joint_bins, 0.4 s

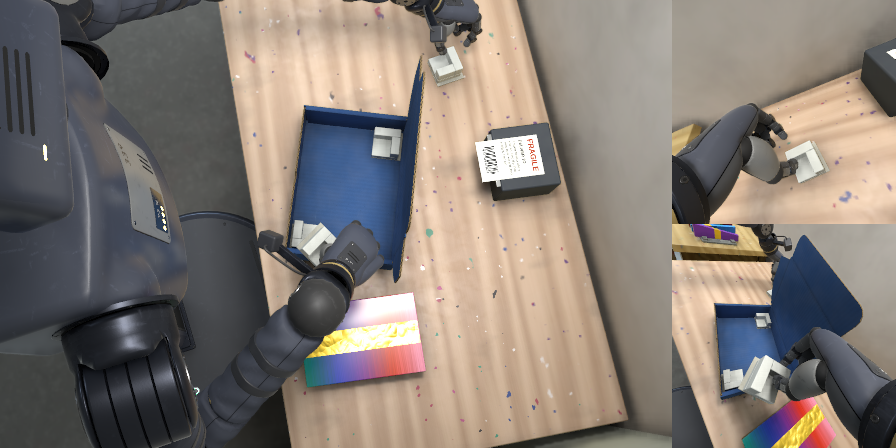R joints -11 13 -16 140 23 -89 7, 330 -85 212, -13 20 -97, 89 45 -3, 3, tips 15 34 124, 16 60 125, 7 45 62, -10 42 56, -22 42 51. L joints 42 25 -46 53 45 -38 22, 678 235 68, 0 -21 -98, -100 -3 0, 20, tips 15 -22 124, 15 -71 125, 6 -43 74, -10 -40 66, -22 -39 60. Torso joints 859. Base. Camera 259 -268 1266, 8 20 -98, 95 -32 1

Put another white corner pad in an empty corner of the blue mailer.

169 126 66 92 122 148 139 0 128 128 128 128 128 128 128 128 128 128 128 128 128 128 128 128 128 128 129 128 128 128 54 128 128 128 128 128 128 128 128 128 128 128 128 128 128 128 128 128 128 128
